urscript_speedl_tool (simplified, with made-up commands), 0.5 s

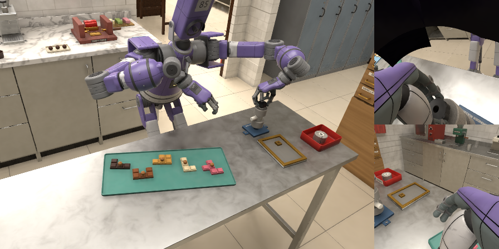R 126 631 1015, 31 88 35, 76 0 -65, 70, tips 15 4 124, 24 89 126, 7 89 125, -10 40 66. L 397 678 1148, 0 100 -1, 100 0 0, 29, tips 15 -24 124, 24 -68 126, 7 -69 125, -10 -43 56. Base. Camera 833, 4 58 81, 100 -8 0

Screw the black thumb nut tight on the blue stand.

right: speedl(in_tool([0.000, 0.000, 0.000, 0.00, 0.00, 0.00]), a=5)
right: rq_move(69)
right: set_thumb([0.000, 0.000, 0.000])
right: set_index([0.000, 0.000, 0.000])
right: set_middle([0.000, 0.000, 0.000])
right: set_ring([0.000, 0.000, 0.000])
left: speedl(in_tool([0.000, 0.000, 0.001, 0.01, 0.01, 1.66]), a=5)
left: rq_move(216)
left: set_thumb([0.001, 0.020, 0.004])
left: set_index([0.000, -0.011, 0.002])
left: set_middle([0.000, -0.011, 0.004])
left: set_ring([0.000, 0.000, 0.000])
set_base([0.000, 0.000, 0.000])
